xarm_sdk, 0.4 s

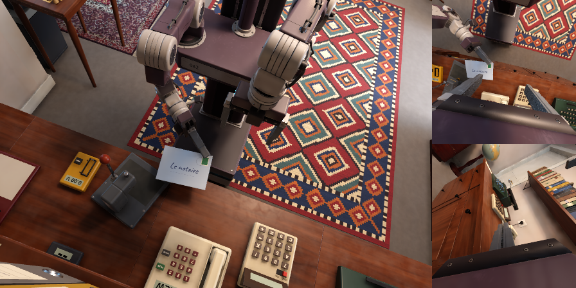R 441 38 102, 61 78 -12, 21 -1 98, 2. L 452 129 348, 0 0 -100, 0 100 0, 110. Camera 822 94 948, -45 -4 -89, -33 94 13
right.set_servo_cartesian([440.8, 38.3, 102.0, 97.1, -9.6, 141.1])
right.set_gripper_position(12)
left.set_servo_cartesian([452.0, 128.7, 348.4, -180.0, -0.2, 180.0])
left.set_gripper_position(850)

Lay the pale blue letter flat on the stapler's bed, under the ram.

right.set_servo_cartesian([454.3, -38.5, 100.2, 102.8, -12.8, 123.2])
right.set_gripper_position(1)
left.set_servo_cartesian([451.8, 128.5, 348.5, -180.0, -0.1, 180.0])
